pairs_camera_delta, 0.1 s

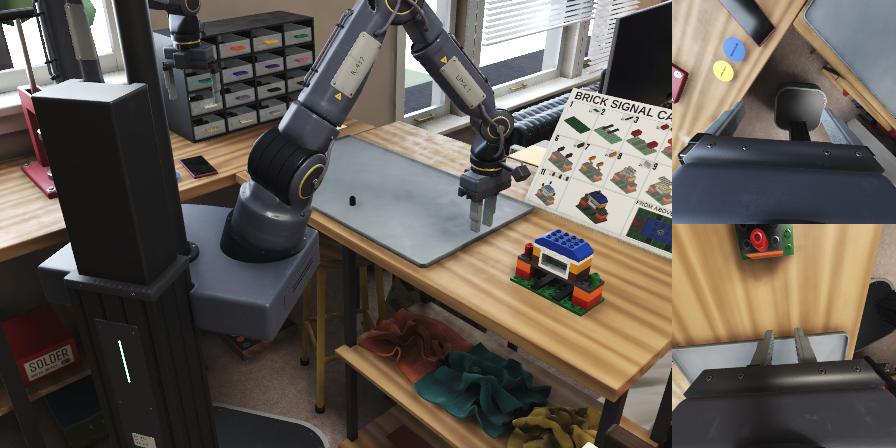R 306 -2 1277, 3 88 48, -78 32 -54, 29. L -348 -315 1497, 2 88 48, 96 12 -27, 110. Base. Camera 700, -3 -88 -48

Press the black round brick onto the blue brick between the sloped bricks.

R: position x=-42 y=-18 z=+35 rotation rx=+0.0 ry=-0.1 rz=+0.1 | L: position x=+0 y=+0 z=+0 rotation rx=+0.0 ry=+0.0 rz=-0.1 | base forward=+0 left=+0 turn_left=+0.0
